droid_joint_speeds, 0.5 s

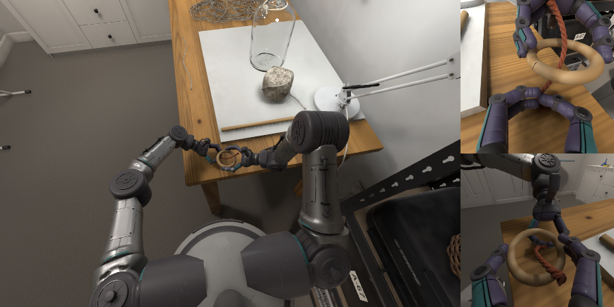R joints 125 10 1 118 -75 61 88, 349 -61 809, 39 85 -35, 92 -38 11, 61, tips 0 -40 96, 8 29 97, -8 36 96. L joints 76 11 85 49 -33 -68 -9, 380 -45 767, -32 -80 -51, -91 40 -6, 0, tips 0 7 84, 8 -2 85, -8 -3 86. Torso joints 191. Camera 44 -12 1412, 47 -9 -88, -19 -98 0

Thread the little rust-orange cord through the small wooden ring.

[-0.14, -0.12, 0.06, -0.16, 0.10, -0.13, 0.01, 0.45, 0.000, 0.000, 0.000, 0.000, 0.000, 0.000, 0.000, 0.000, 0.000, 0.12, 0.11, -0.07, 0.31, -0.44, 0.28, 0.13, 1.00, 0.000, 0.000, 0.000, 0.000, 0.000, 0.000, 0.000, 0.000, 0.000, 0.003]
